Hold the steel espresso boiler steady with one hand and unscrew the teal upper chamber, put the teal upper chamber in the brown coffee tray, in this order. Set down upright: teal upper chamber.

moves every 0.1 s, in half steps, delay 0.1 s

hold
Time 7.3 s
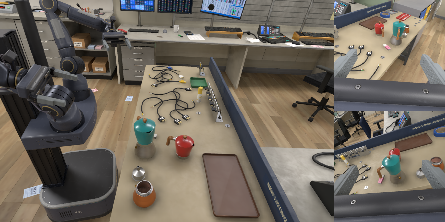C534 R426578397596527506500523403110e312576444 L442582521546526415413495451110e341542569

Re497506494
Re491516485
hold
hold
hold
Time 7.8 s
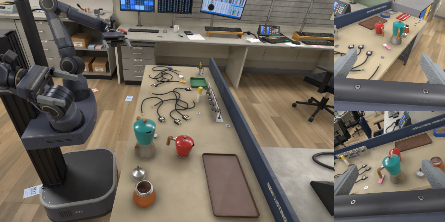C534 R426578397596527506500523403110e311578442 L441582521546526415413495451110e341542569

hold
B499495502
B498488504
B496479507
B494470510
B493462514
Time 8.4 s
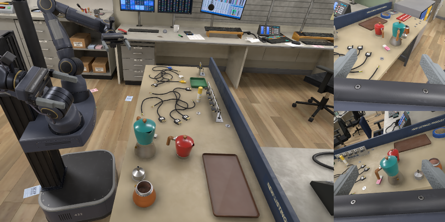C534 R428578390596527508501523403110e312578433 L441582515548526416414495449110e339542560

B492455516
B490448518
B489443520
B489437522
B489435523
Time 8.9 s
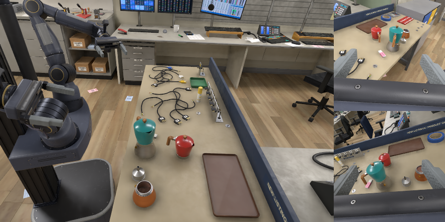C534 R435578367595527514508524403110e317578402 L440582492553526420418495444110e335542531

B488430524
B487428525
B487429525
B487428525
B487428526
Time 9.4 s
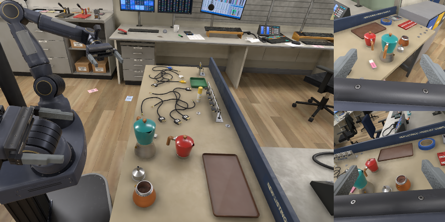C534 R448578337594527523517523404110e326578360 L441582462560526425423495436110e333542491

B488430525
R502500500 B489435523
B489439521
B489444520
B491450518
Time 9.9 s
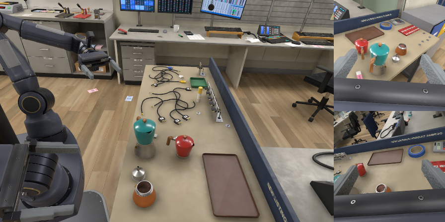C534 R462578310591527531525524406110e339578324 L445582434566527430429495430110e335542454

B492457515
B494465512
B495472510
B496481507
B498490503
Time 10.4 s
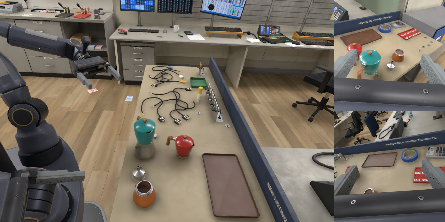C534 R470578297590527534529524407110e346578306 L448582420569527433432495427110e337542436

hold
hold
L502500502
hold
hold
R506504531487496506500e503490508 L508512499500498498500
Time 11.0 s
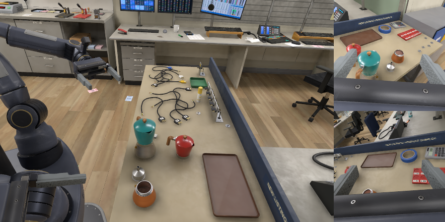C534 R470578296590527534529523407110e347578305 L448582419569526433432495427110e337542435

R509510564474494513500e506482515 L518526501498496498500
R516514591465490517500e511474512 L524542503498494498500
R516516603461486519500e518468504 L526550504499494496500
R515518611459484521500e529454512 L526558500499492494500
R513518609459482521500e535442521 L526562502499490494500
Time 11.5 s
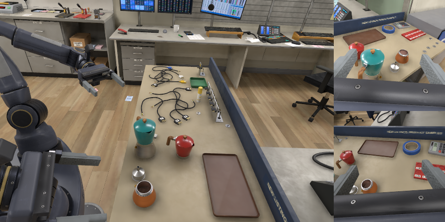C534 R473581316582547531535502406110e351570308 L453591420573523436435496424110e346539438

R513518609461478521500 L522564501499492496500
R515518611462476523500 L520566503499492496500
R515518611464476523500e563428537 L520566501499492496500
R513518611464474523500 L518566501499490494500
R511520609466472524500 L516564500499490494500
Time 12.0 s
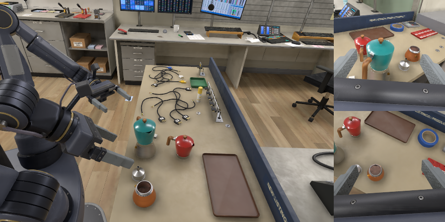C534 R477586345565572524553479418110e365552317 L459609420579519441441498420110e366538443

R511520609468470526500e592434537 L514564500499492494500
R511520609472468526500e598440548 L512566498499492494500
R511520609474468527500 L510566497499492496500
R510518604476468527500 L508558497499492496500
R509518598478468527500 L506552497499494496500
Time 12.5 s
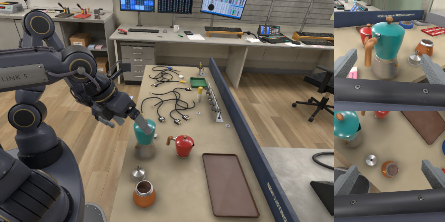C534 R481592373540591514578475442110e392537328 L462626420584514448447499415110e391544451

R509518596480468526500e599480572 L505544495
R509520594482468526500e579498600 L505536497
R507530596484466528500e575512613 L502522498
R507544594484466530500e577522612
R504556573488470527500
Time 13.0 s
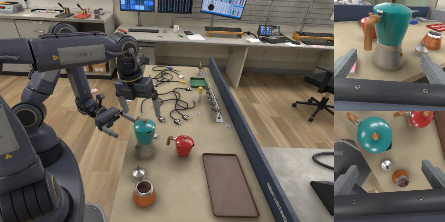C534 R483599398513599504595488471110e414537353 L463635420585512449449500414110e402551455

R502564547493478521500
R499546518498486512500
R499522506499494506500
hold
L498500498
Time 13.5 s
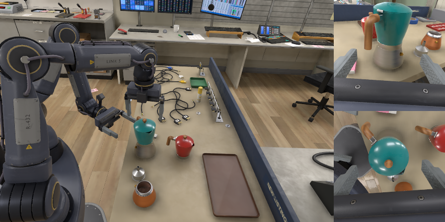C534 R484610407500600500599500486110e421540362 L463635420585512449449500414110e402551455

hold
hold
hold
R499496496 L499498496
hold
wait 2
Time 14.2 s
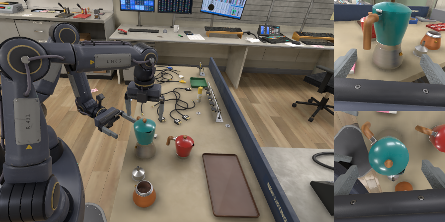C534 R484609407500600500599500485110e421540362 L463635419585512449449500414110e402551455

R498514498 L518516488
R497532495500502500500 L538532475500502500500
R499546496500504500500 L558542464500504500500
R499548496500506500500e503506508 L564540458500506498500
R498550498e505506511 L567530457
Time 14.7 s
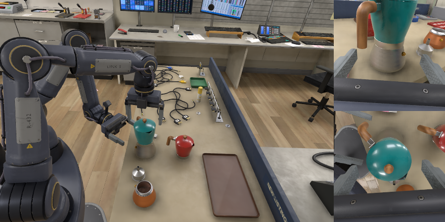C534 R484618407500600500599500483110e421541364 L474643413584512447446500416110e416559454

R498550498e504506513 L562520458
R498546498 L549508466
R498540498 L534502476502500502460
R498530500 L516500488500500502460
R498522500 L505498497500500500460
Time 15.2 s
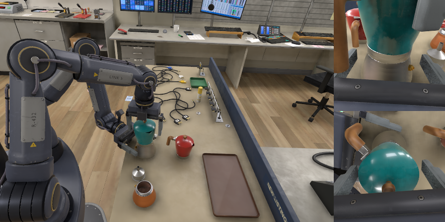C534 R483629407499600500598500482110e422543368 L486646405583512446446500416110e424563449

R498512498
L498498500
L498500498500500500460
R498498498500500498460 L498500498500500500460
R498498498500500498460 L498500498500500500490
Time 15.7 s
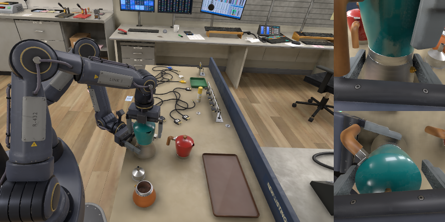C534 R483631407500600500598500482110e422543368 L486646406583512446446500416081e424563450

R498498500500500500460 L498500498500500500490
R500498500 L498500498500500500490
hold
R498498498502500500460
R500498498502500500460
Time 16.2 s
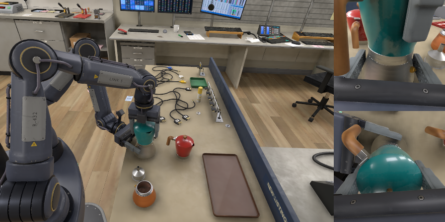C534 R483631407500600500598500482085e422543368 L486646406584512446446500416081e424563450

R500498498500500500490
R500498498500500500490
R500498498500500500490
hold
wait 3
R500498498500494500500 L498504498
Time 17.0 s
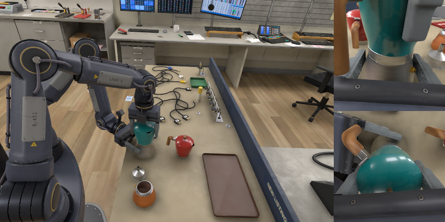C534 R483631407500600500598500482084e422544368 L486646406584512447446500416080e424563450

R500498498500488500500 L498508498
R498498498500482500500
R498498498500474500500
R500498498500468500500
R500498498502462500500
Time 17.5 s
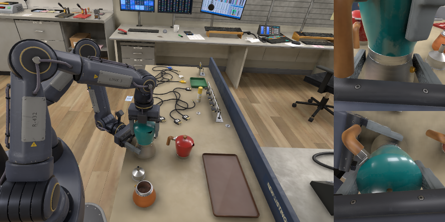C534 R483631407500600500600500496084e422543367 L486646405585511448448500415080e424563449

R500498498502452500500e507498495
R500498498500442500500
R500498498500430500500e504500499
R500498498500418500500e502500500
R500498498500408500500e502500500
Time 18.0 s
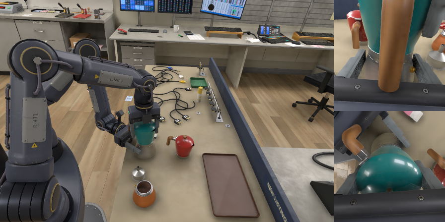C534 R483631407500600500587500549084e423543366 L486646405584511447447500415080e424563450

R500498498500400500500e502502500
R500498498500394500500e502502502
R500498498500394500500e502502502
R500498498500394500500e502500502
R500498498500392500500e499502504
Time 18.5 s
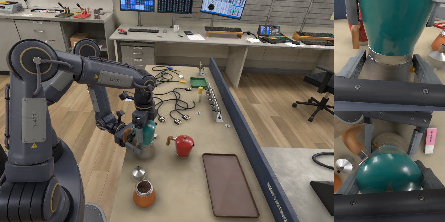C534 R483631407500600500512500599084e423542366 L486646405584511447447500415080e424563450

R500498498500394500500e502502502
R500498498498392500500e504500501
R500498500498392500500e504500501
R500498500500394500500e502502502
R500498500500394500500e497504506
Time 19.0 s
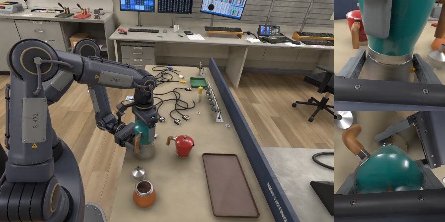C534 R483631407500600500426500567084e424542365 L486646405584511447446500416080e424563450

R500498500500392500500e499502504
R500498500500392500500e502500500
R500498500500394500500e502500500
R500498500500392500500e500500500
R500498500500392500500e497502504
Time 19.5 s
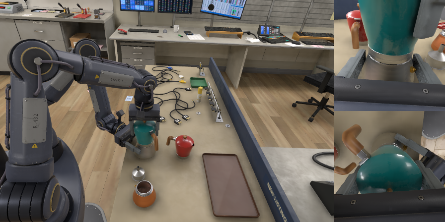C534 R483631406500600500403500477084e424542366 L486646405584511447446500416080e424563450

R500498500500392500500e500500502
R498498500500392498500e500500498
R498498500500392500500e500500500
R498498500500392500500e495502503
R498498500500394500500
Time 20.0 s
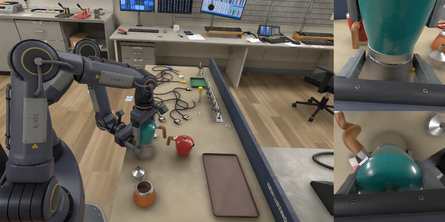C534 R483630407500600500464500407086e424542366 L486646405584511447446500416080e424563450

R498498500500394500460
R500498498502392500460
R500498498502394500460
R500498500500412500490
R500498500500436500490e543492464
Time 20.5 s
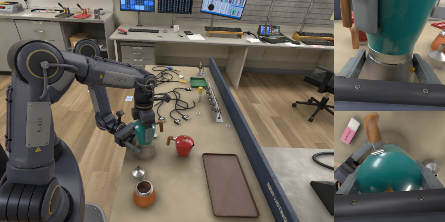C534 R483630407500600499552500415084e430540359 L486646406584510447446500416080e424563450

R500498500502466500490
hold
hold
Re507500495
hold
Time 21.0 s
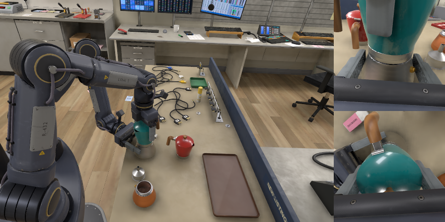C534 R483630406500600500564500423084e435539355 L486646405584511447446500416080e424563450

hold
R500498500500500500520
hold
hold
hold
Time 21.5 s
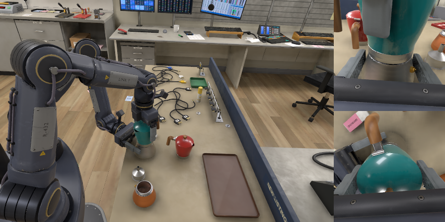C534 R484630407500600500565500424104e435539354 L486646405584511447446500416080e424563450

R498494498
R498470498
R498440498500504500500
R498426498500516500500e473494494
R498430500500534500500e458498514
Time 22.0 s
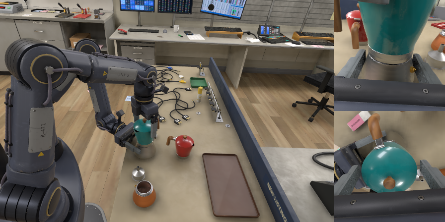C534 R484620406500600500561500421104e432538352 L486646405584511447446500416080e424563450

R498456500500564500500e453504530
R500482500500592500500
R500498498500604500500
R498500498500606500500
R498500498500606500500
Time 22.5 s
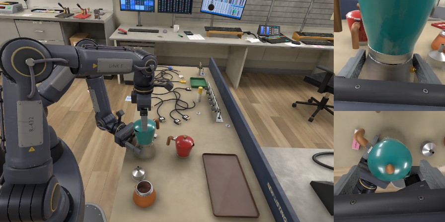C534 R483614407500600500488500401104e423540360 L486646405584510447446500416080e424563450

R498500498500606500500
R500500498500606500500
R500500498500606500500
R500500500500606500500
R498500498500606500500
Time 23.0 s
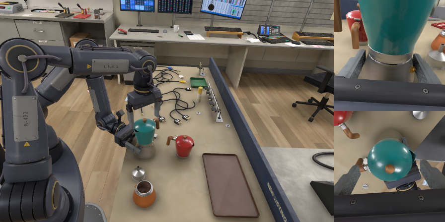C534 R484615407500600500412500453104e415545370 L486646405584510447446500416080e424563450

R498500498500606500500
R498500498500606500500
R500500498500604500500
R498498498500604502500
R498498498500606500500
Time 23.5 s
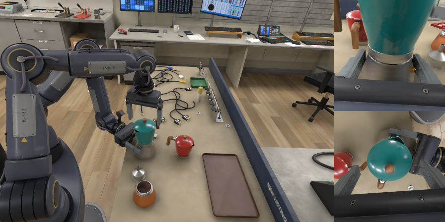C534 R483614407500600500411500545104e410552380 L486646405584510446446500416080e424563450

R500506498500602500500
R498532498500578500500
R500560498500552500500
R500572498500524500500
R499568496500508500500
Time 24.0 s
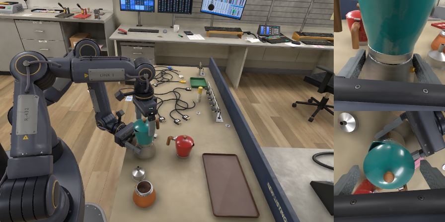C534 R484625407500600500453500588104e408560388 L486646405584510446446500416080e424563450

R498540498
R498516498
hold
R498498498500500500460
R500498498500500500460
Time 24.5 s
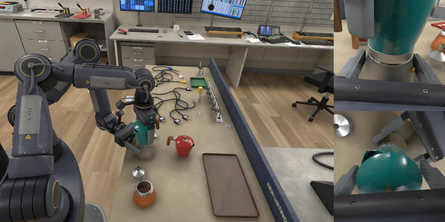C534 R483630407500600500453500588104e408561390 L486646405584510446446500416080e424563450

R500498498500500500460
R498500498500500500460
R498498498500500500490
R498498498500500500490
R498498498500500500490
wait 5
R498498498502478500500
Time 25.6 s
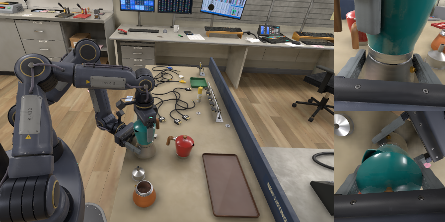C534 R483630407500600500453500589085e408561390 L486646405584510446446500416080e424563450

R498498498502452500500
R498498498500424500500
R498498498500406500500
R498498498502398502500
R498498498502394502500e523468467
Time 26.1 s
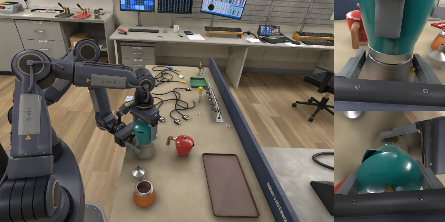C534 R483630407500600500413501549085e411554383 L486646405584511446446500416080e424563450

R498498498500394502500
R498498498500396502500
R498498498502398502500
R498498498502396502500
R500498498500394502500
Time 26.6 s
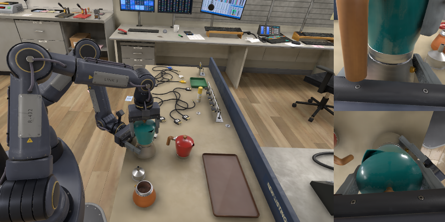C534 R483630407501600500409501458085e417546373 L486646405584511446446500416080e424563450

R500498498500394502500
R500498498500398502500
R500498498500396502500
R500496498498396500500
R500494498498396500500
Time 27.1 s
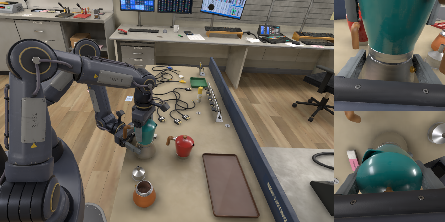C534 R483630407500600500482500402085e425541363 L486646405584511447446500416080e424563450

R500494498500398500500e518494484
R500492498500400500500
R500492500498414500500e548490458
R500490500498436500500e574490436
R500490500500466500500e553494451
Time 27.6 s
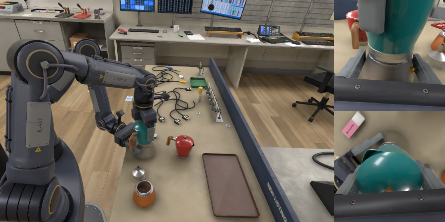C534 R483630407500600500562500422085e436539353 L486646405584510447446500416080e424563450

Re519498480
R498490500500498498500
hold
hold
R498490500500500500519
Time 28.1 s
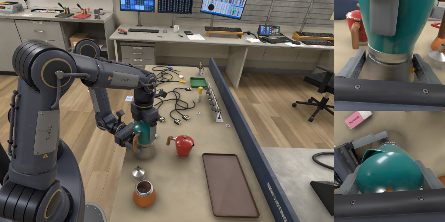C534 R483630406500600500569500428085e438539351 L486646405584510446446500416080e424563450

hold
hold
hold
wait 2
R500498498
R500476498
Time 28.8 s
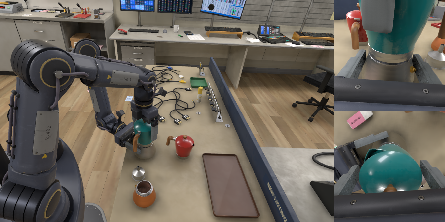C534 R483629407500600500569500428104e438539351 L486646405584510446446500416080e424563450

R500450498500502500500
R498432498500516500500e479494491
R498432498500534500500e465496507
R498458500500566500500e442502538
R498486500500594500500e435510560
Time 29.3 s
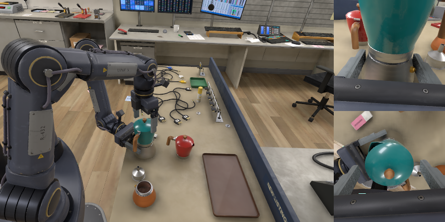C534 R483615407500600500556500417104e431538352 L486646405584510446446500416080e424564450

R498496500500608500500e446514555
R500498498500610500500
R500500498500612500500
R498500498500608500500
R498500498500612500500
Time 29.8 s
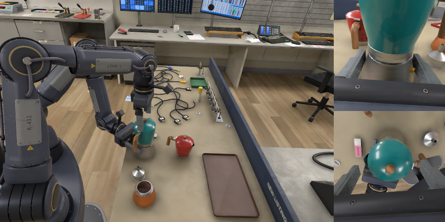C534 R484614407500600500463500407104e420541364 L486646405584510446446500416080e424563450

R498500498500612500500
R500500498498608500500
R500500498500608500500
R500500500500612500500
R498500498500610500500
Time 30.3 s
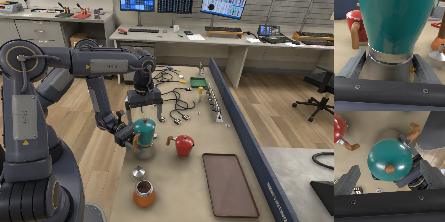C534 R484614407500600500402500482104e413548374 L486646405584510446446500416080e424563450

R498498498500608500500
R498498498500612500500
R498500498500610500500
R500500498500608500500
R500500498500610500500
